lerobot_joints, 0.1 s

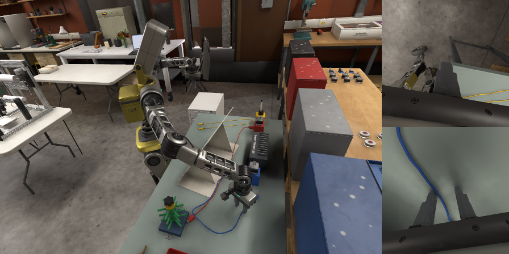R joints 84 84 -112 63 103 -64 -47, 331 -638 896, 0 0 -100, -40 92 0, 34. L joints 87 74 -81 116 92 -96 -82, 379 330 1062, 0 1 -100, 84 -55 0, 0. Torso joints 485. Base. Camera 73 -1121 1719, 13 81 -57, 97 -23 -10
{"right_j1.pos": 83.7, "right_j2.pos": 83.8, "right_j3.pos": -112.5, "right_j4.pos": 63.3, "right_j5.pos": 102.9, "right_j6.pos": -64.4, "right_j7.pos": -46.9, "right_grip.pos": 31, "left_j1.pos": 87.4, "left_j2.pos": 74.1, "left_j3.pos": -80.7, "left_j4.pos": 115.5, "left_j5.pos": 91.9, "left_j6.pos": -96.5, "left_j7.pos": -81.7, "left_grip.pos": 0, "t1.pos": 485.1, "forward.pos": 0.0, "left.pos": 0.0, "turn_left.pos": 0.0}

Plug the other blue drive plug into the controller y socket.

{"right_j1.pos": 83.9, "right_j2.pos": 83.9, "right_j3.pos": -112.3, "right_j4.pos": 63.4, "right_j5.pos": 102.8, "right_j6.pos": -64.6, "right_j7.pos": -46.8, "right_grip.pos": 31, "left_j1.pos": 87.4, "left_j2.pos": 74.1, "left_j3.pos": -80.7, "left_j4.pos": 115.5, "left_j5.pos": 91.9, "left_j6.pos": -96.5, "left_j7.pos": -81.7, "left_grip.pos": 0, "t1.pos": 485.1, "forward.pos": 0.0, "left.pos": 0.0, "turn_left.pos": 0.0}
